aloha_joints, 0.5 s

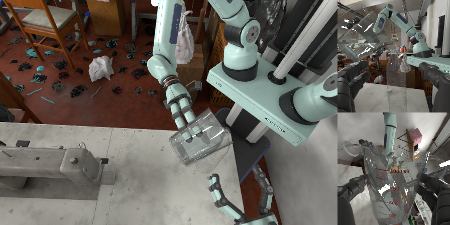R joints 15 30 12 123 73 64 -143, 586 -14 348, 34 93 -11, 51 -9 85, 109, tips 0 -70 177, 15 62 178, -15 60 178. L joints 27 63 21 70 -14 131 -85, 559 138 267, -49 -87 5, -87 49 0, 116, tips 0 70 177, 15 -68 178, -15 -68 178. Torso joints 513. Camera 850 96 850, -42 -37 -83, -72 69 6
[0.475, 1.105, 0.368, 1.223, -0.251, 2.286, -1.482, 0.76, 0.000, 0.070, 0.177, 0.015, -0.068, 0.178, -0.015, -0.068, 0.178, 0.262, 0.527, 0.208, 2.139, 1.275, 1.113, -2.503, 0.71, 0.000, -0.070, 0.177, 0.015, 0.062, 0.178, -0.015, 0.060, 0.178, 0.513]

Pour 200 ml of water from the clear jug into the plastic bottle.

[0.475, 1.105, 0.368, 1.224, -0.250, 2.285, -1.482, 0.76, 0.000, 0.070, 0.177, 0.015, -0.069, 0.178, -0.015, -0.069, 0.178, 0.265, 0.524, 0.210, 2.142, 1.275, 1.116, -2.518, 0.62, 0.000, -0.042, 0.176, 0.015, 0.043, 0.177, -0.015, 0.042, 0.177, 0.513]
